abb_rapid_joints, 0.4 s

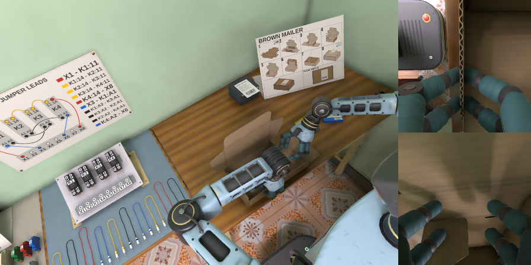R joints 61 66 -80 109 -78 57 37, 425 -171 32, -1 55 -83, -100 7 5, 49, tips 19 -32 131, 19 33 131, -19 32 131, -19 -31 131. L joints 74 22 -90 116 -109 91 93, 343 9 50, 4 0 -100, 100 -1 4, 0, tips 19 4 131, 19 -9 130, -19 -8 130, -19 4 130. Torso joints 661. Base. Camera 105 281 888, 59 -18 -79, -50 -85 -18
T_ROB_R: MoveAbsJ [60.7,66.2,-79.7,109.0,-78.0,57.5,37.1], vmax, fine, tool0;
T_ROB_R: g_MoveTo 48.6;
T_ROB_R: Set_thumb [18.6,-32.2,131.1];
T_ROB_R: Set_index [18.6,32.6,131.3];
T_ROB_R: Set_middle [-18.6,32.3,130.9];
T_ROB_R: Set_ring [-18.6,-30.6,130.9];
T_ROB_L: MoveAbsJ [73.9,22.5,-90.5,115.8,-108.5,90.9,92.9], vmax, fine, tool0;
T_ROB_L: g_MoveTo 0.0;
T_ROB_L: Set_thumb [18.5,3.7,130.5];
T_ROB_L: Set_index [18.6,-8.7,130.0];
T_ROB_L: Set_middle [-18.6,-8.4,130.5];
T_ROB_L: Set_ring [-18.6,4.3,129.7];
Set_torso [660.7];
Set_base [0.0,0.0,0.0];

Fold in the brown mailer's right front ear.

T_ROB_R: MoveAbsJ [55.5,82.3,-78.7,117.6,-72.9,55.5,20.0], vmax, fine, tool0;
T_ROB_R: g_MoveTo 48.1;
T_ROB_R: Set_thumb [18.5,-32.0,131.1];
T_ROB_R: Set_index [18.6,32.6,131.2];
T_ROB_R: Set_middle [-18.6,32.0,130.9];
T_ROB_R: Set_ring [-18.6,-31.4,130.9];
T_ROB_L: MoveAbsJ [73.4,22.6,-91.0,115.5,-109.1,90.3,93.0], vmax, fine, tool0;
T_ROB_L: g_MoveTo 0.1;
T_ROB_L: Set_thumb [18.5,-16.7,118.3];
T_ROB_L: Set_index [18.6,18.8,113.0];
T_ROB_L: Set_middle [-18.6,20.8,112.0];
T_ROB_L: Set_ring [-18.6,-21.2,112.2];
